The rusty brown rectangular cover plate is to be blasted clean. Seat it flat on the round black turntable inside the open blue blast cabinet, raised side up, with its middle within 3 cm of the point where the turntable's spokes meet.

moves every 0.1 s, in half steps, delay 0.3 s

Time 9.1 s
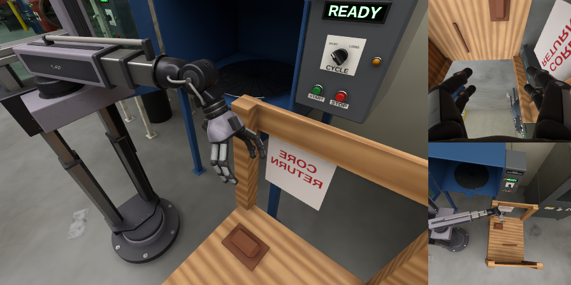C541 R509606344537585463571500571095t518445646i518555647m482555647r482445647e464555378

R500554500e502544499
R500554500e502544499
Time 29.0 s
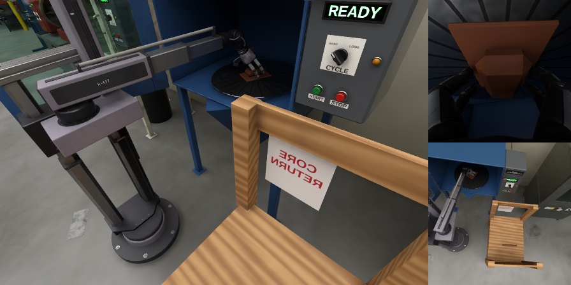C541 R548633560549586516469500595107t518445646i518568646m482561647r482445646e498581536

R492484498504498486500i500494500m500497500
R479486494503500488500i500494500
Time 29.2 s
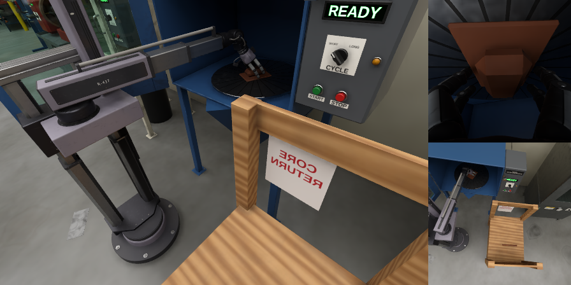C541 R548633560550585516470500595103t518444646i518564646m482558647r482445646e497581536

R460488487503500490500
R432488477505500491500
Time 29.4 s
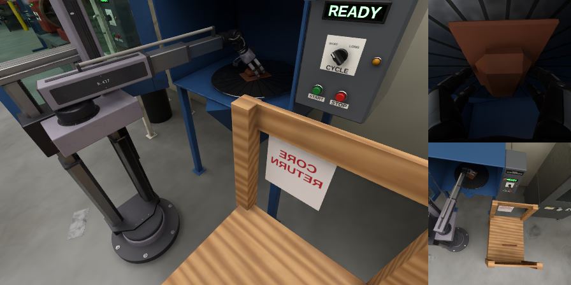C541 R548631560554582517469500595099t518444646i518560647m482556647r482445646e494581535

R407486469505500489500
R397488466503500490500
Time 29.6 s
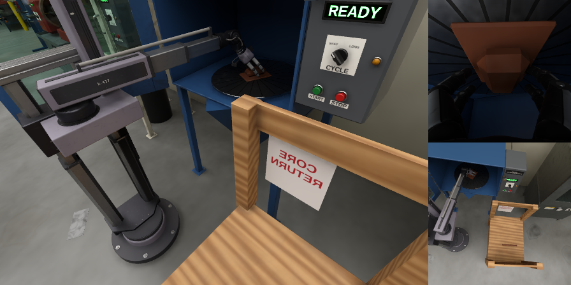C541 R546630559556581518469500595097t518444646i518557646m482556647r482445646e489581533

R393492465502500492500
R393494465
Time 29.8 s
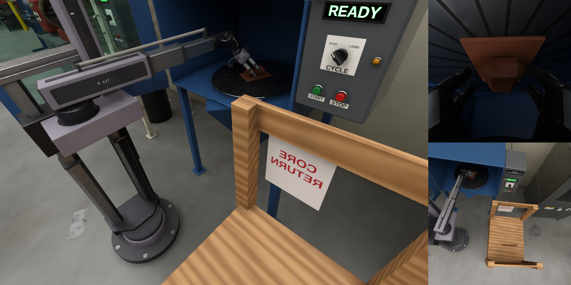C541 R535628556560578519469500595096t518444646i518556647m482556647r482445646e478581529

R391498467
R395500466
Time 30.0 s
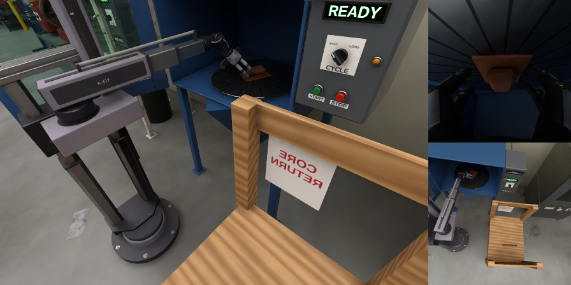C541 R526628553561576520469500595096t518444646i518556647m482556647r482445646e466581524

R395502466
R393500465
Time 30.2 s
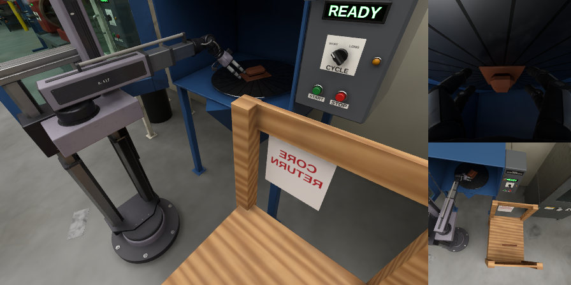C541 R515627549562575520469500595096t518444646i518556647m482556647r482445646e454580520

R399500467
R409502469
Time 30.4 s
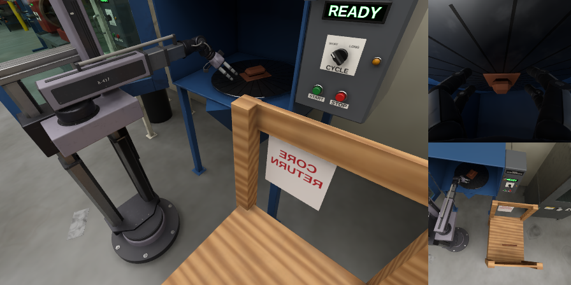C541 R503627545562576520469500595096t518444646i518556647m482556647r482445646e443580516

R428502476
R450502485
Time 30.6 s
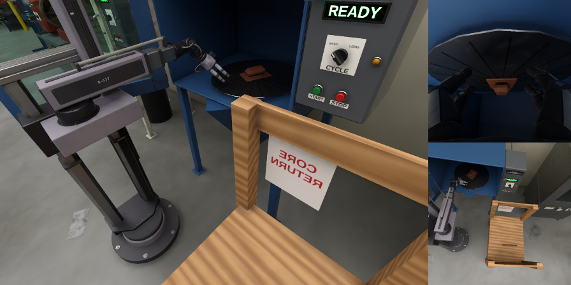C541 R489627541563575520469500595096t518444646i518556647m482556647r482445646e433580511

R471500492
R488502497
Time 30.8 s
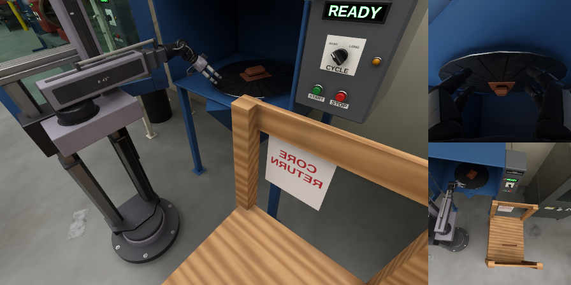C541 R483627539562576520469500595096t518444646i518556647m482556647r482445646e425580508

hold
hold
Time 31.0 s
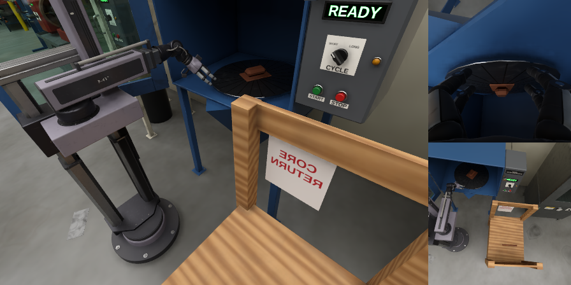C541 R478627537562575520469500595096t518444646i518556647m482556647r482445646e422580507

hold
R500500500
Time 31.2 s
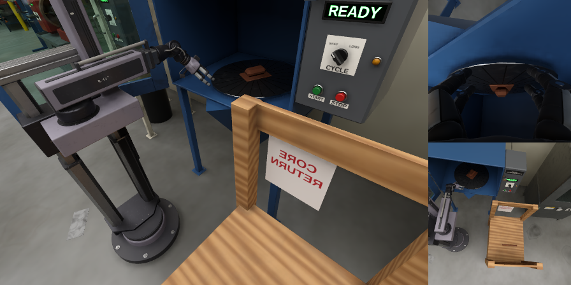C541 R477627537562576520469500595096t518444646i518556647m482556647r482445646e421580507

hold
hold
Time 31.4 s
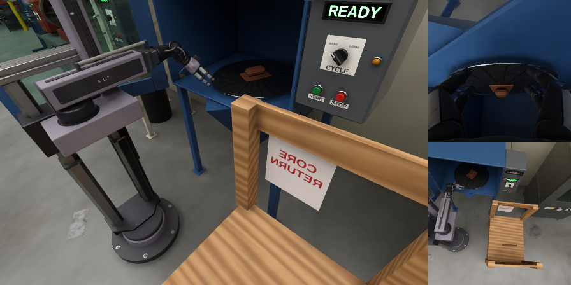C541 R477627537562576520469500595096t518444646i518556647m482556647r482445646e421580507

hold
hold
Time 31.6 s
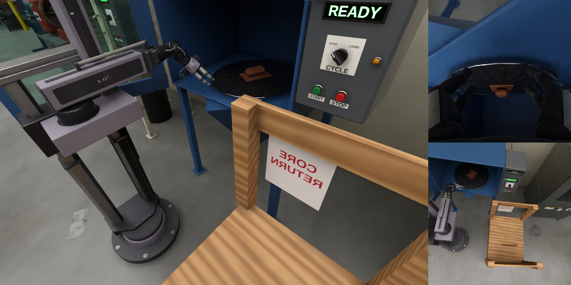C541 R477627537562576520469500595096t518444646i518556647m482556647r482445646e421580507

hold
hold
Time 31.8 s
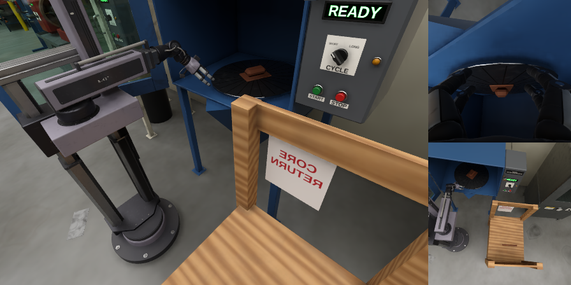C541 R477627537562576520469500595096t518444646i518556647m482556647r482445646e421580507

hold
hold
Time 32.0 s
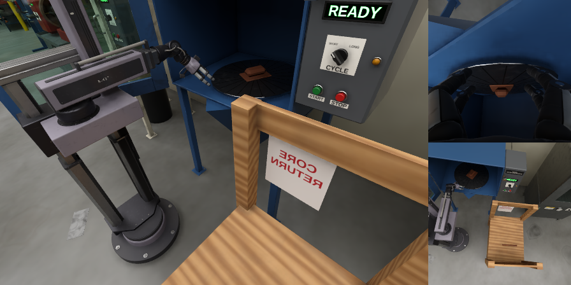C541 R477627537562576520469500595096t518444646i518556647m482556647r482445646e421580507

done
